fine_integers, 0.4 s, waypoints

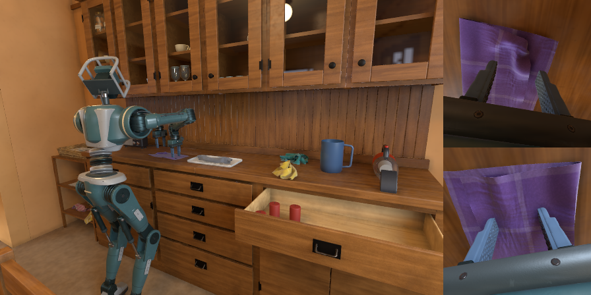R 486 -90 199, 0 0 -100, -100 2 0, 56. L 522 91 253, 0 0 -100, 99 -15 0, 54. Base. Camera -851 -1266 599, 85 50 -20, 50 -87 -3
48558,-9012,19861,-21993,22377,9,5559,52150,9093,25315,23736,20508,31,5433,0,0,0

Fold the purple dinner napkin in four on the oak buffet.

49225,-9461,21843,-23317,21017,27,5557,53077,8711,25559,25427,18373,22,5433,6,-4,0
